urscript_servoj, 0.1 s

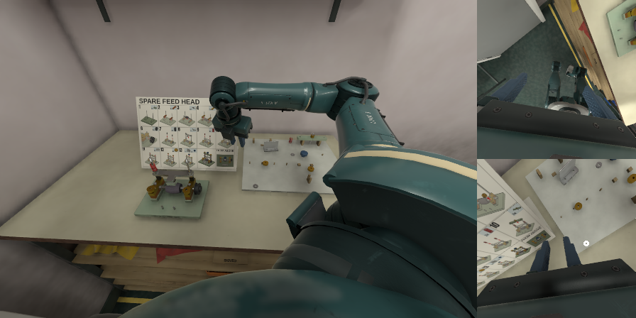R joints 100 66 -95 114 -107 101 112, 444 -371 1012, 17 -37 -91, -92 -39 -1, 27. L joints 136 50 -98 122 129 -98 72, 305 178 1164, 0 0 -100, 0 -100 0, 110. Torso joints 391. Base. Head -42 40. Camera 92 -57 1328, 57 -51 -64, -67 -74 0
servoj([1.7503, 1.1455, -1.6641, 1.9858, -1.8649, 1.7689, 1.9612]) # right
rq_move(192) # right
servoj([2.3776, 0.8753, -1.7151, 2.1241, 2.2601, -1.7077, 1.2626]) # left
rq_move(0) # left
set_torso([0.391])
set_base([0.000, 0.000, 0.0000])
set_head([-0.7348, 0.6970])

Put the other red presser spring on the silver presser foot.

servoj([1.7279, 1.2555, -1.6617, 1.9187, -1.9071, 1.7455, 1.8835]) # right
set_base([0.000, 0.000, -0.0004])
set_head([-0.7322, 0.6977])
